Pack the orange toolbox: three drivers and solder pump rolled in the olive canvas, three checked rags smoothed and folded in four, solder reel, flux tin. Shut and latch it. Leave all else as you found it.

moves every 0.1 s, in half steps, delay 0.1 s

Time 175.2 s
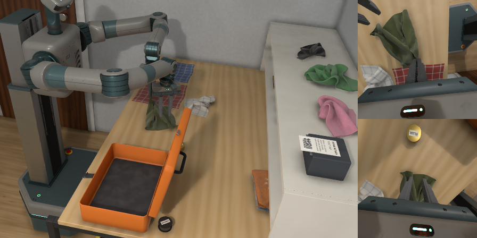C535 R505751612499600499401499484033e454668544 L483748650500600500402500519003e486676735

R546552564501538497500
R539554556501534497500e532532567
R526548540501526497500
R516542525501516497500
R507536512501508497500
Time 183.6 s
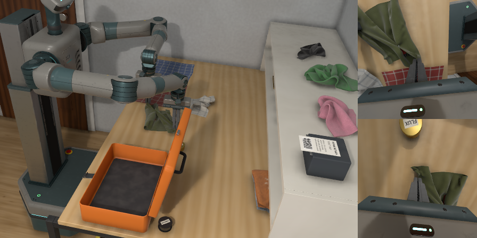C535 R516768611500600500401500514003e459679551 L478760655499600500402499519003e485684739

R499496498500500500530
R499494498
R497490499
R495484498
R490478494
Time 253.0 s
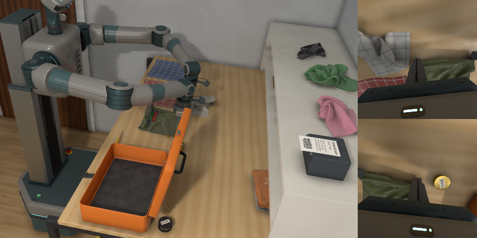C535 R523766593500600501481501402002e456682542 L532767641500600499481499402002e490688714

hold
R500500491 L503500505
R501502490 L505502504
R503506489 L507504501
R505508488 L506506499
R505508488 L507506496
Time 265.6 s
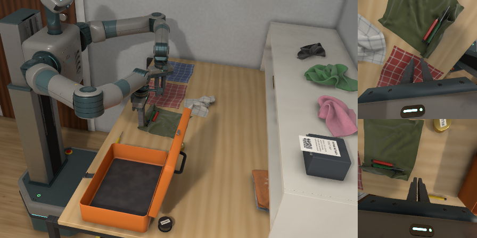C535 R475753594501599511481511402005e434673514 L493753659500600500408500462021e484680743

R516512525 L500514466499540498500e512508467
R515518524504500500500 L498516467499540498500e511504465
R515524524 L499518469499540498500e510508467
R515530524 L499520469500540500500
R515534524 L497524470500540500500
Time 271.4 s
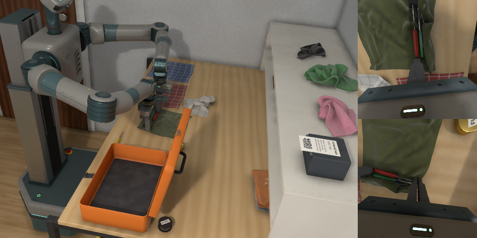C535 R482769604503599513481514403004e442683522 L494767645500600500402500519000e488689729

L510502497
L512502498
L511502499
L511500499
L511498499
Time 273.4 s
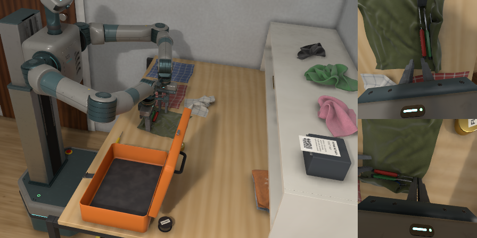C535 R482769604503599513481514403004e442683522 L499766644500600500402500519024e488689727

L494476497
L496480497
L496486497
hold
hold
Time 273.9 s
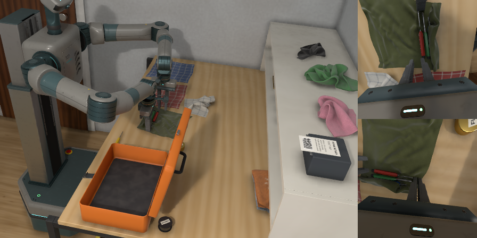C535 R482769604503599513481514403004e442683522 L498762643500600500402500519024e488687727

hold
L496500505
L494502510
L490504519
L486506525
L486508528
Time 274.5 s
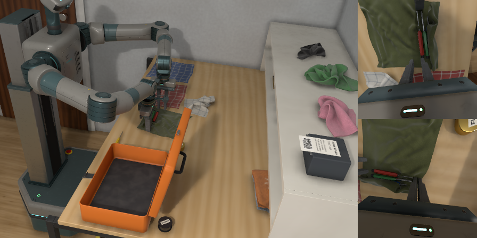C535 R482769604503599513481514403004e442683522 L497762645500600500402500519024e488687730

L486510525
L491514516
L494518510
L496520505
L496520502
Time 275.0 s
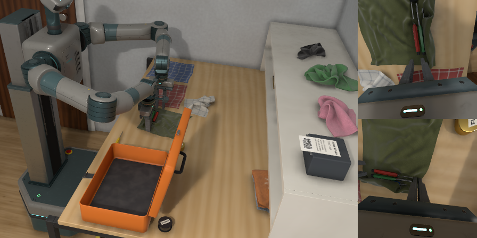C535 R482769604503599513481514403004e442683522 L495765649500600500402500519024e487689733

L498518501
L500514500
hold
hold
hold
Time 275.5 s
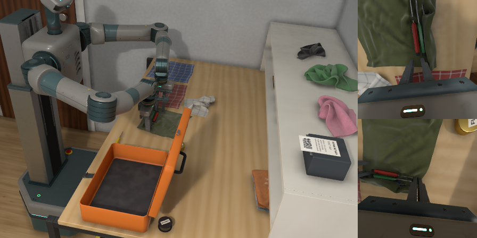C535 R482769604503599513481514403004e442683522 L495769649500600500402500519024e487691733

hold
L498498496
L496498493e502494492
L497498490
L497500490
L497500490
L496500493
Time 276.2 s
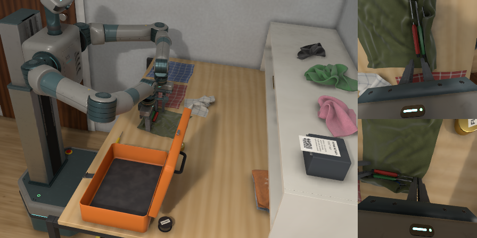C535 R482769604503599513481514403004e442683522 L494769648500600500402500519024e487690731

L495498491
L495498491500502500500
L497498490
L497500490
hold
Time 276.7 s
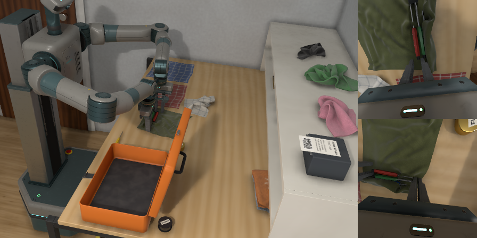C535 R482769604503599513481514403003e442683522 L494769646500600500402500520024e488690730

R497506499
L498498501
hold
hold
hold
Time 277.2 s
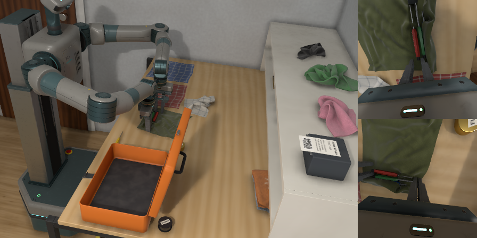C535 R482769604503599513481514403004e442683521 L494769646500600500402500520024e488690730

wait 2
R497508499 L502500499
L504500498498498501500
L508500498
L508500498
L507500496
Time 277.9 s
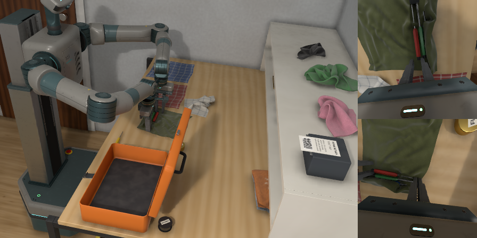C535 R482769604503599513481514403004e442683521 L495769646500600500402500519024e488690730

L504500495
L502498495
L499498494
hold
hold
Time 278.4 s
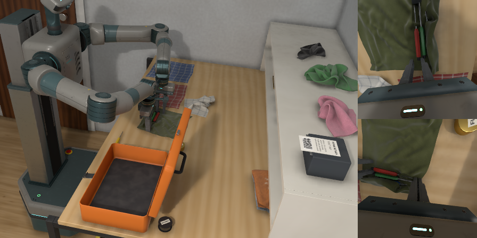C535 R482769604503599513481513403003e442683521 L496769645500600500402500519024e488690729

hold
hold
hold
hold
hold
L498500496500498500476
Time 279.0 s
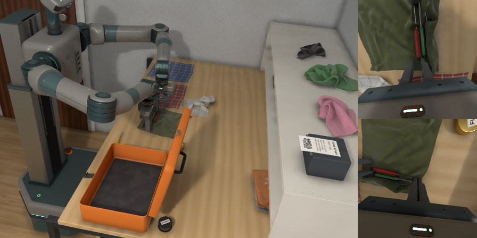C535 R482769604503599513481513403003e442683521 L496769645500600500402500519024e488690729

hold
hold
hold
hold
hold
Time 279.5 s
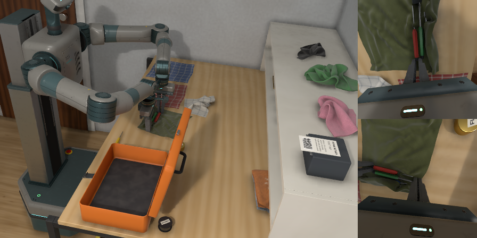C535 R482769604503599513481513403003e442683521 L496769645500600500402500519009e488690728

hold
hold
hold
hold
hold
hold
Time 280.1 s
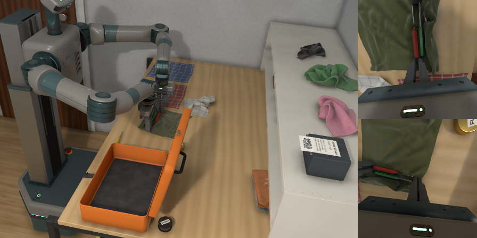C535 R482769604503599513481513403003e442683521 L496769645500600500402500519009e488690728

L496496497
L497494499497500499500
L498492501
L499492503
L499492507
L501494511
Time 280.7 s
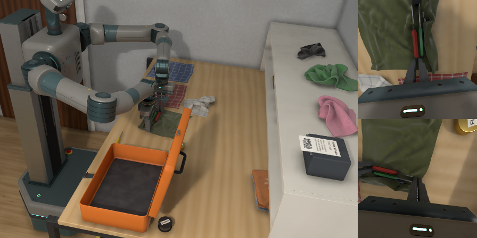C535 R482769604503599513481514403004e442683521 L496768646500600499402500519009e488690730

L501496515
L503496514
L503496514
L503496514
L503498514
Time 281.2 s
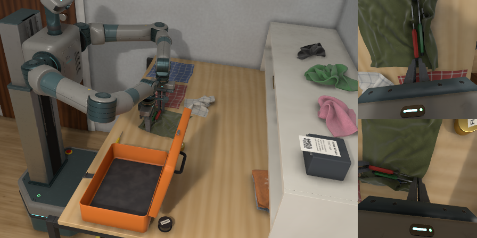C535 R482769604503599513481514403004e442683521 L497767649500600499402500519009e487690733

L503498514
L503498514
L503496514
L503496514
L503496514
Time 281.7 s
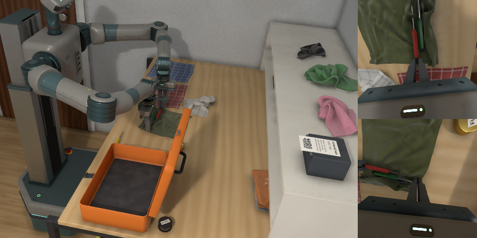C535 R482769604503599513481514403004e442683521 L498767652500600499402500519009e486690736

L502498512
L502498512
L502498512
L503496514
L503496514
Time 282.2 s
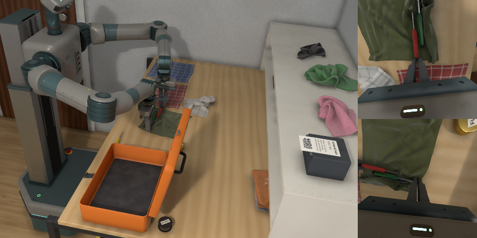C535 R482769604503599513481514403004e442683521 L498767655500600499402500519009e486689738

L503496514
L502498512
L502498512
hold
hold
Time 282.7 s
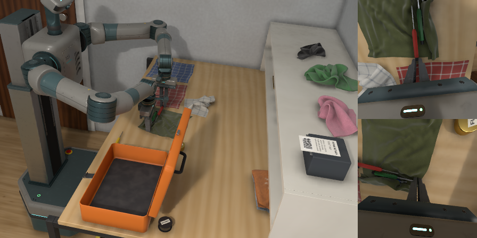C535 R482769604503599513481514403004e442683521 L499766657500600499402500519009e485689741

L498498501
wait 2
R495502498499504503522 L499498498
R493496495497508504500 L497498495
R489484488496516505500 L493500488500498500500
R484470483493524504500 L490500481
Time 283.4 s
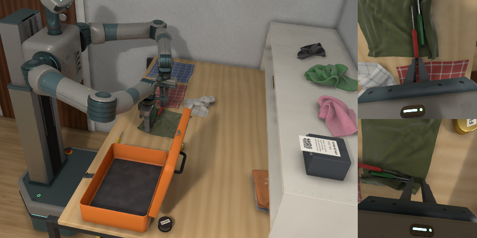C535 R482769604502599512478512403026e442682522 L499766657500600499402500519009e485689740

R479460477493532504500 L489498479502498499500
R474462473491536505500 L490498481502498499500
R471472468494538506500 L492498486
R468482465496540505500 L494500489500498500500
R466490462496540502500 L495500491
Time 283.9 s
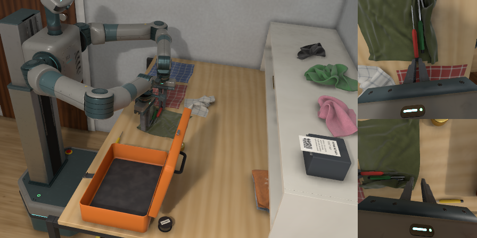C535 R477762598501600507455507411026e439677518 L497766653500600500401500517009e486689736

R463494461498540501500 L496500493
R463494461498540501500e469494471 L496500493
R466494462499540503500e466488471 L497500495
R466492462497540504500e466488471 L495500496e505498493
R464492463497540504500 L496500497500498500500e502498492
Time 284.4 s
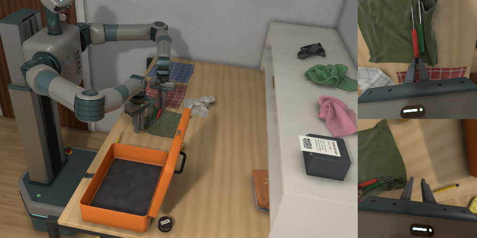C535 R469760589502600505428505431026e431675511 L497767651500600500401500517009e486690735

R464492463497540504500 L495498496e502496495
R464492463498540501500 L497500495
R466494462498540501500 L495500496
R465494460498540501500 L495500496
R464494463497540504500 L495500496
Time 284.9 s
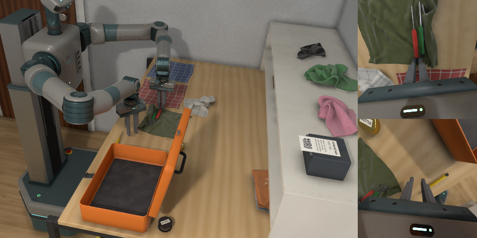C535 R462759581502600503412503453026e422674504 L496767650500600500401500516009e487689734

R464494463497540504500 L497500495
R464492463497540504500 L497500495
R464492463498540501500 L497500495
R464492463498542501500 L495498496500498500500
R464494463498540501500 L495498496
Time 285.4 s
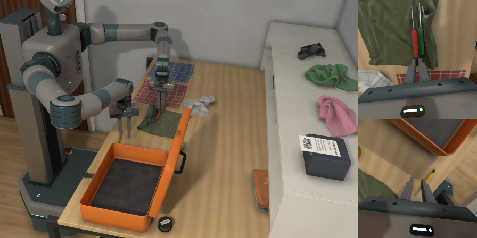C535 R454758571501600502401501486026e412675498 L496767649500600500401500516009e487689732

R463498461497540504500 L495500496
R463504461497538504500 L496502497
R462514464499534503500e457512480 L497504499
R464524467498528501500e455512476 L497504499
R470524473498520501500 L498504501
